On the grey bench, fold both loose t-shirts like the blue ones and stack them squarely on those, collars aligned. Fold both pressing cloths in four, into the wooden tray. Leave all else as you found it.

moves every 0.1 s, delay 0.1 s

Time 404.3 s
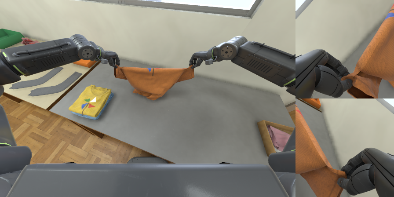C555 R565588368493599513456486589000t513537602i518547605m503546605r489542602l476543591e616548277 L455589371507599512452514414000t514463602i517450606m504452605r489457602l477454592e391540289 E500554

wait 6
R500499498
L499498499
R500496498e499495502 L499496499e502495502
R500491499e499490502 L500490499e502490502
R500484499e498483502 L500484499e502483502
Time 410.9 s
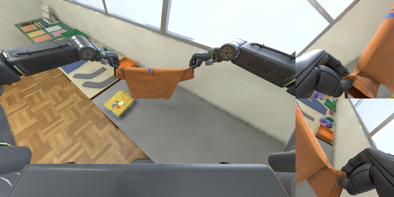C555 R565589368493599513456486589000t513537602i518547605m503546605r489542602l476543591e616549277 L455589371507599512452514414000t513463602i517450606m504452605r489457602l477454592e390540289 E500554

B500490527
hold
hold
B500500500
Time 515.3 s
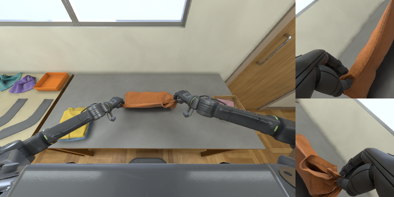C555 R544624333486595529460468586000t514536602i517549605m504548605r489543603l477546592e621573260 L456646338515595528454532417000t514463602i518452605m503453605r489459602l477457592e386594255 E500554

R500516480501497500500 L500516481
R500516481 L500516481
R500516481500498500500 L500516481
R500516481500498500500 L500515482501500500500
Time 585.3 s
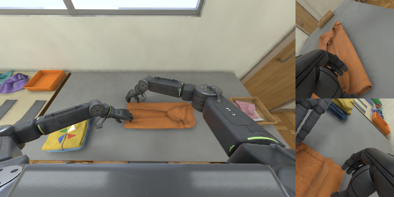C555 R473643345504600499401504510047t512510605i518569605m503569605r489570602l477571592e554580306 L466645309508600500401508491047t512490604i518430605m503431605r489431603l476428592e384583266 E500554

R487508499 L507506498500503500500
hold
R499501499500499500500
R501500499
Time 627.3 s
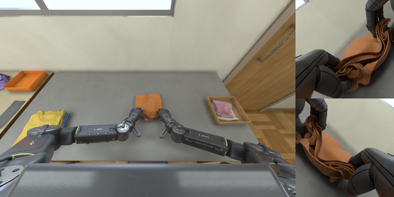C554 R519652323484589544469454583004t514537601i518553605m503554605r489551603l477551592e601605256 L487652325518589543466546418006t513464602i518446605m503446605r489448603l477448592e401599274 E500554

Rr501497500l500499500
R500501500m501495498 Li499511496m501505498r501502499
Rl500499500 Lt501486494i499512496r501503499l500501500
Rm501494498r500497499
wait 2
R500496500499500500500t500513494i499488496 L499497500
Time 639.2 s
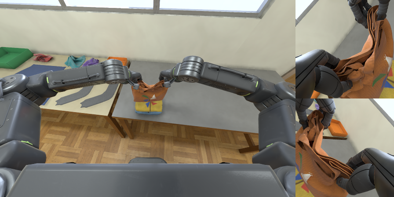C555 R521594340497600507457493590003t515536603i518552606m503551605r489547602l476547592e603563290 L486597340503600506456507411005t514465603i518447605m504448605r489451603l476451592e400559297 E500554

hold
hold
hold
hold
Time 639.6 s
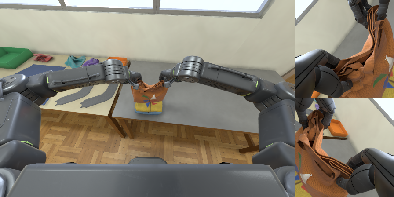C555 R521594340497600507457493590003t515536603i518552606m503551605r489547602l476547592e603563290 L486597340503600506456507411005t514465603i518447605m504448605r489451603l476451592e400559297 E500554

hold
R500499496 L500499496
R500499492500499500500e502494499 L500499492500501500500
R500500489e502492499 L500500488500502500500
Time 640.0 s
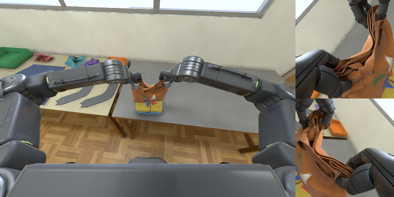C555 R521594339497600507457493590003t515536603i518552606m503551605r489547602l476547592e603563290 L486597340503600506456507411005t514465603i518447605m504448605r489451603l476451592e400559297 E500554

R499500486499498500500e505490498 L500500486499502501500
R499501484 L500501484499502501500
R500501484499498499500 L500501484499503501500
R500502483499498499500 L500502483499503500500
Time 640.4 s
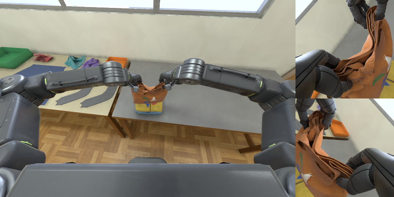C555 R521594335497600506455493589003t515536603i518552606m503551605r489547602l476547592e605560289 L486597335503600506454506412005t514465603i518447605m504448605r489451603l476451592e399559296 E500554

R500502483499498499500e503495498 L499503483499503500500e494495496
R499503482499497499500e504492498 L499503482499503500500e496491497
R499503482498497499500e504491498 L499504483499504501500e496491498
R499504482498497500500e503495497 L500504483498504501500e498495499
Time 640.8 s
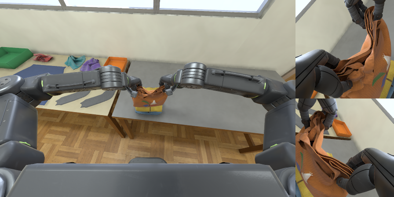C555 R520595330498600505453494588003t515536603i518552606m503551605r489547602l476547592e606559289 L486598331503600505451506413005t514465603i518447605m504448605r489451603l476451592e398558295 E500554

R500505483498497500500 L500506483498504501500
R500506484 L500507484
R500508484499498499500 L500509484499502501500
R499511485 L500512485
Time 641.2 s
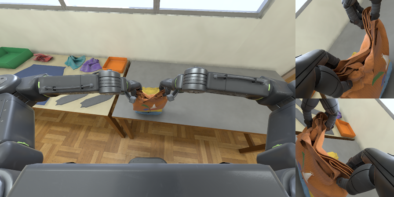C555 R520597325498600503451496587003t515536603i518552606m503551605r489547602l476547592e607558288 L486600325502600503447504415005t514465603i518447605m504448605r489451603l476451592e397557295 E500554

R499514486499499499500 L500515487499501501500
R500515489499499499500 L500516490499501500500
R500515492499499499500 L500516493499501500500
R500515495 L500515496
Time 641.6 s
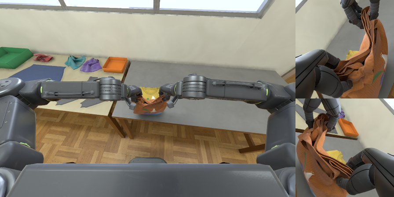C555 R520601321499600502449497586003t515536603i518552606m503551605r489547602l476547592e608560287 L486605321501600502446502416005t514465603i518447605m504448605r489451603l476451592e397560294 E500554

R500514497 L500514498
R500513499 L500513499
R500512500 L500512499
R500511500 L499511500
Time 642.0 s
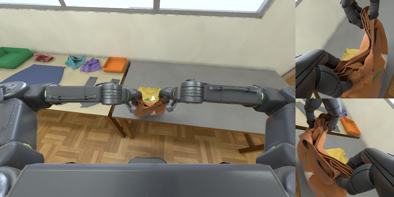C555 R520607320499600502449498586003t515536603i518552606m503551605r489547602l476547592e608563286 L486610321501600501446502416005t514465603i518447605m504448605r489451603l476451592e397564293 E500554

R500509500 L499509500
R500506500 L499506500
hold
hold
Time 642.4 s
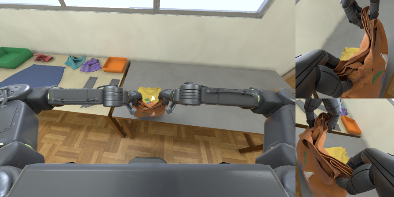C555 R520610320499600501449498586003t515536603i518552606m503551605r489547602l476547592e607565286 L486613321501600501446502416005t514465603i518447605m504448605r489451603l476451592e397565293 E500554

hold
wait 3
R500500502 L500500502
R500502504 L500501504
R500503507 L500502507
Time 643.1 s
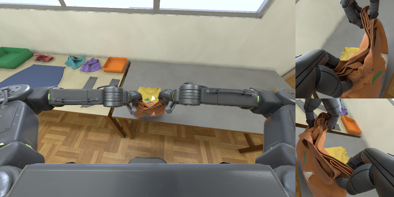C555 R520610321499600502449498586003t515536603i518552606m503551605r489547602l476547592e607565286 L486614321501600502446502416005t514465603i518447605m504448605r489451603l476451592e397565293 E500554

R500503509500501500500 L500503508500499500500
R500503511 L500503510
R500502512 L500503511e505497504
R500502513500501500500 L501502512500499501500
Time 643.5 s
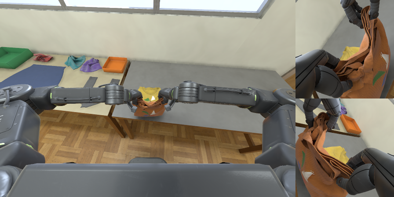C555 R520611324499600501450498586003t515536603i518552606m503551605r489547602l476547592e607565286 L486615325501600501446502416005t514465603i518447605m504448605r489451603l476451592e397565293 E500554

R500500514499501500500 L500501513
R500500515498501499500 L501499514499499501500
R500499517498501499500 L500499515498499501500
R500500518497501498500e492495509 L500499516497499501500
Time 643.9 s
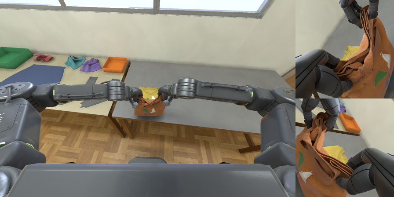C555 R520612329500600500450500587003t515536603i518552606m503551605r489547602l476547592e605565288 L486615329500600500447500415005t514465603i518447605m504448605r489451603l476451592e399564295 E500554

R500500519497502498500e491494510 L500500517497499502500
R500501519497502498500 L500500519497499502500
R500501520497502498500r501499500 L500500519497498502500
R499501521497501498500 L500500520497498502500
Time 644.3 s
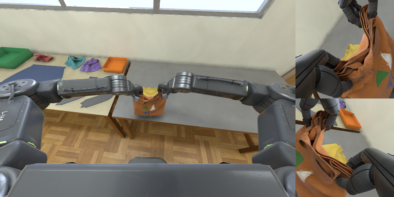C555 R521612336502600496452504588003t515536603i518552606m503551605r489547602l476547592e603564291 L486616335498600496448496415005t514465603i518447605m504448605r489451603l476451592e401563297 E500554

R500501521497501498500 L501501520497498502500
R499502521497502498500t500517492 L501502520497498502500
R500503522497502498500 L501503520497498502500
R500504522497502498500 L500503520497498502500
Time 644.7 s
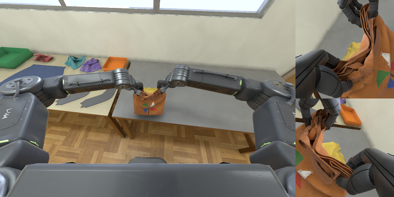C555 R520613344504600491454510588003t515536603i518552606m503551605r490546602l476547592e598563295 L486616343496600492450491414005t514465603i518447605m504448605r489451603l476451592e405563300 E500554

R500505522496502498500 L500504520496498502500
R500506521496502498500r500499500 L500505520496498503500
R500508521496502497500 L500507520496498503500
R500510521496503497500i499486495 L500509520496497502500
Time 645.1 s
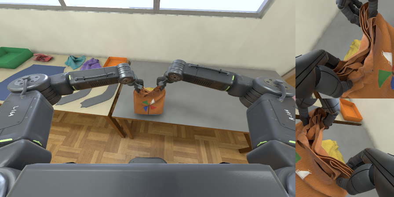C555 R521615351506599486456515589003t515536603i518552606m503551605r490546603l476547592e594563298 L486618350493599487453485413005t514465603i518447605m504448605r489451603l476451592e410563303 E500554

R500511521496503498500 L501510520496497502500e517499509
R500512520496503498500 L500511519496497502500e518500509
R500513519497502498500 L501511518496498502500
R500514517497502498500 L500512517497498502500
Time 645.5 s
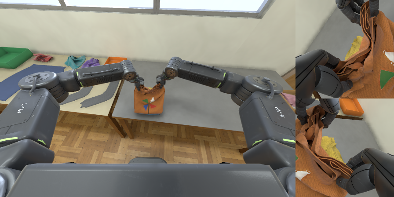C555 R521619357508598481459521589003t515536603i517552606m503551605r490546603l476547592e589564300 L486622355491598482456480413005t514465603i518447605m504448605r489451603l476451592e414562305 E500554

R500514517497503498500 L500513515497498502500
R500515516497503498500e480503509 L500514514497497502500
R500514514497503498500 L500513513497497502500
R500510509 L500510509
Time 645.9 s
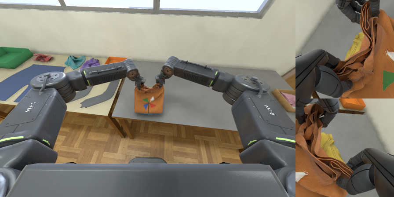C555 R521624363509597477462525589003t515536603i517552606m503551605r490546603l476547592e583566303 L487626361490597477458475412005t514465603i518447605m504448605r489451603l476451592e419564307 E500554

R500505504 L500505504499499501500
hold
hold
hold
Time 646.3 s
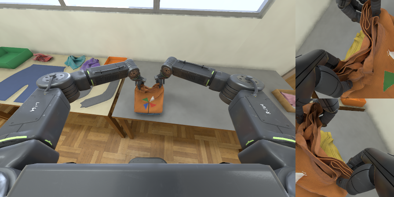C555 R521626365510596475463527589003t515536603i517552606m503551605r490546603l476547592e581566304 L486628363489596476460473412005t514465603i518447605m504448605r489451603l476451592e422565307 E500554

L500499499
R500502502499500500500 L500502502
R500508506498501499500 L500507505498499501500
R500512509497502499500 L500512508497498501500
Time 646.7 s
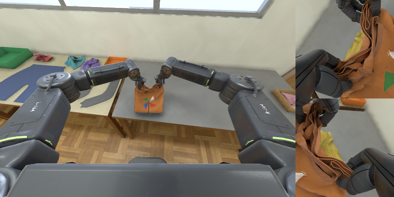C555 R521626365510596475464527589003t515536603i517552606m503551605r490546603l476547592e580566304 L487628363489596476460473412005t514465603i518447605m504448605r489451603l476451592e423565308 E500554

R500515510497502498500 L500514510497498502500
R500516510497502499500 L500514510497498502500t502484493
R500515509498502499500 L500514509498498501500
R500514508498502499500 L500513507498498501500
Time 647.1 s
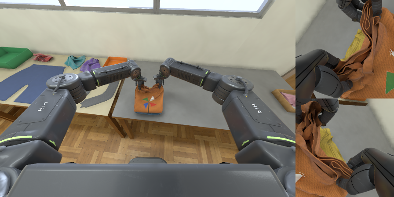C555 R521632369511595470466532589003t515536603i517552606m503551605r490546603l476547592e574569306 L487634367488595471463469413005t514465603i518448605m504448605r489451603l476451592e429568308 E500554

R500514507 L500513506m500505498
R500514506499501499500 L500512506499499501500
R500513506499501499500 L500512506499499501500
R500512505499501499500 L500511505498499501500
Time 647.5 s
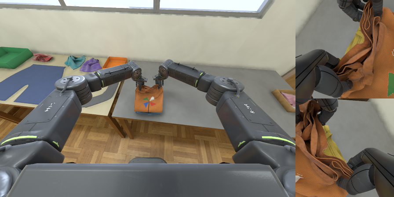C555 R521637372511594468468534589003t515536603i517552606m503551605r490546603l476547592e569571307 L487638369488594469464467413005t514465603i518448605m504448605r489451603l476451592e433570309 E500554

R500511504499501499500 L500511504
R500510503499501499500 L500509503499499501500
R500509503499501499500 L500508502
R500506502 L500506501500499501500
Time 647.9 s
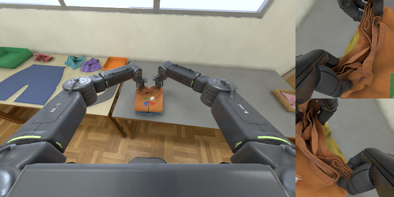C555 R521640373511594467469535588003t515536603i517552606m503551605r490546603l476547592e565573307 L487641371487594467465465413005t514465603i518448605m504448605r489451603l476451592e437572309 E500554

hold
R500501499
hold
hold
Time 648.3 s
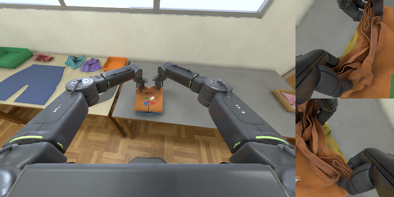C555 R521642374512593466469536588003t515536603i517552606m503551605r490546603l476547592e563573307 L487643371487593467466465413005t514465603i518448605m504448605r489451603l476451592e439573309 E500554

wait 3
R500500500 L500501500
R500502501 L500502501499500500500
R500505503499500500500 L500504502
R500507504 L500505503
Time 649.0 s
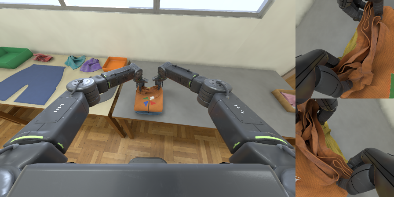C555 R521643375512593466470536588003t515536603i517552606m503551605r490546603l476547592e562574307 L487643372487593467466464413005t514465603i518448605m504448605r489451603l476451592e439573309 E500554

R500508505 L500506503
R501508504500500499500 L500506503500500500500
R501507503 L501505502
R501506502500500499500 L501504502
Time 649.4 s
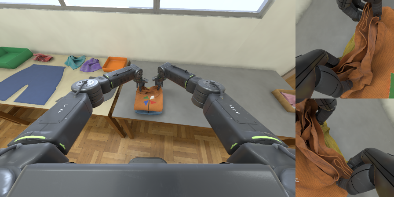C555 R521645377512593465470537588003t515536603i517552606m503551605r490546603l476547592e557575307 L487646373487593466466463413005t514465603i518448605m504448605r489451603l476451592e443574309 E500554

L500503501500500501500
hold
hold
L499499498500500500500
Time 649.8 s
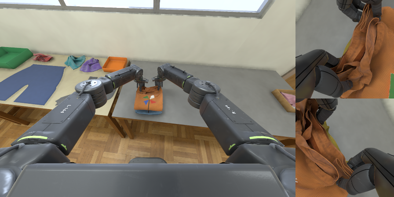C555 R521647378512593465470537588003t515536603i517552606m503551605r490546603l476547592e553575307 L487647374486593466466463413005t514465603i518448605m504448605r489451603l476451592e446575309 E500554

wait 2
L500499498
hold
L501499497
hold
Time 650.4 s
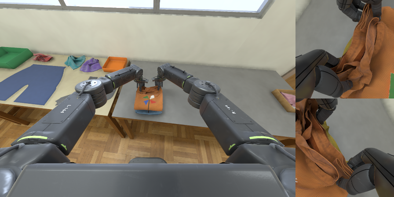C555 R521647378512593465470537588003t515536603i517552606m503551605r490546603l476547592e553575307 L487647374486593465466463413005t514465603i518448605m504448605r489451603l476451592e446575309 E500554

hold
hold
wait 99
R500498498504500502500t501517492 L500498499504500498500t501485493i499511497
R500498499508500503500t500509496i500491497m500497498r500501500l500502500 L500498500508500497500t500493497i499507498m500502499r500499500l500498500
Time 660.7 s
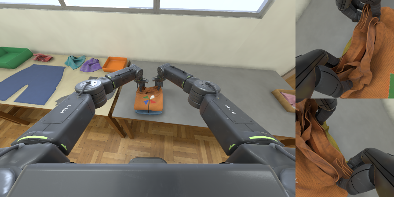C555 R521647378512593465470537588003t515535603i517551605m503551605r490546603l476547592e554575307 L487647374487593466466463413005t514465603i518448605m504448605r489451603l476451592e445575309 E500554

R500499500511500504500t498496500i500499499m500501500r500506500l500506500 L500498501511500496500t499505500i499500500m500498500r500495500l500494500
R500499501513500505500t498492501i501500500 L500498501513500495500t499509501i499499500e478499498
R500499501513500505500t498487501i500506500m501506500r500507499l500507500 L500498501513500495500t499514501i500494500m500494500r500492499l500492500
R500498501513500505500t498491501i500503500m500502500r500503500l501504500 L500498501513500495500t500510501i500497500m500497500r500497500l501496500
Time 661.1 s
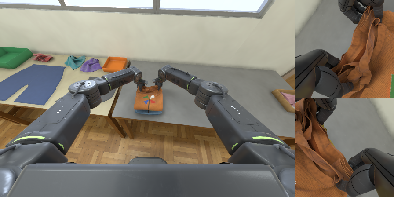C555 R521647379508597477469525592010t513529604i518551605m503552605r490551602l476552592e564577306 L488647375491597477465475410013t513472604i517446605m504446605r489447603l476445592e437575308 E500554

R500498501513500505500t499489500i500507500m500506500r500507500l500508500e520501496 L500498500513500495500t500511501i500494501m500494501r500494500l501494500
R499498501513500505500t500498500i500502500m500502500r500503500l500504500 L500498500513500494500t500504500i500497500m500497500r500497500
R499498501513500505500t500495500i500506500m500507500r500508500l500507500 L500498500513500494500t500504500i500495500m500495500r500494500l500494500
R499498500513500505500t500499500i500502500m500502500r500503500l500502500 L501497501513500494500t500501500i500498500m500498500r500497500l500498500
